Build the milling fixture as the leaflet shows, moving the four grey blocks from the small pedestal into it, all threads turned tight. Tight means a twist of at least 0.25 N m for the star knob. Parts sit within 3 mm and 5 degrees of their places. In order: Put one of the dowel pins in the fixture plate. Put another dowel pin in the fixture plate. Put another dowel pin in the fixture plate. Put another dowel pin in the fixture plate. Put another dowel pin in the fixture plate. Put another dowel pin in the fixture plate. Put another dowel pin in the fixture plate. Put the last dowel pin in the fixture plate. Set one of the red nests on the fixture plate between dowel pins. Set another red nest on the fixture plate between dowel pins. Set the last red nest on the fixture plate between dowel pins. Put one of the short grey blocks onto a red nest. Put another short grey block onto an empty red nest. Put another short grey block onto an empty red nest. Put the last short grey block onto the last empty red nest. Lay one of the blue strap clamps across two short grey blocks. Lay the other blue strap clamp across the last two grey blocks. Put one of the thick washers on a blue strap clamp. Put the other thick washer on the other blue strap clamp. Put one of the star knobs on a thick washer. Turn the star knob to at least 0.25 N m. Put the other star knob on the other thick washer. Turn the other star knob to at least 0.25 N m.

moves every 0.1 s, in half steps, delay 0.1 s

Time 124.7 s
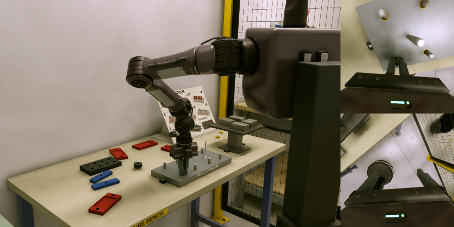C514 R660598657500600500595500531110e706509602 L517652591499600501589500545010e476538546

L500500498500500500540
L500500498500500500540
L500500498502500500540
L500500498502500500540
L500498498500500500540
L500498498500500500527
hold
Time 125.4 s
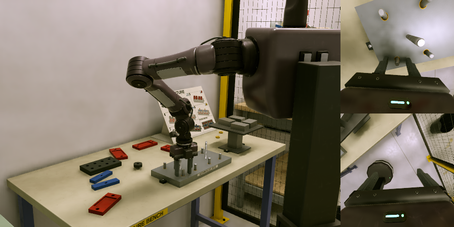C514 R660598657500600500595500531110e706509603 L517652591500600501589500545057e476538546

hold
L499496496
L499482496
L495466495500502500500
L476456482500510500500
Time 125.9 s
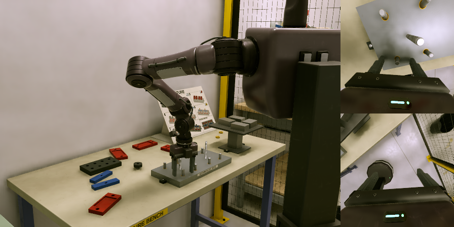C514 R660598658500600500595500531110e706509602 L517649591500600502589500545072e475536544

L453454468500516500500
L430472452500522500500e475464433
L414492441500530500500
L405506436498532500500
L405510436498532500500
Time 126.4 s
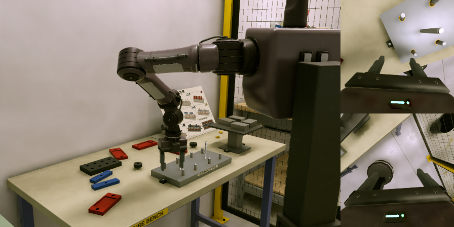C514 R660598657500600500595500531110e706510602 L500642580500600502597500526072e469528524

L407510438500532500500
L409510438500532500500
L407510438500532500500
L407510438500532502500
L407510438500532502500
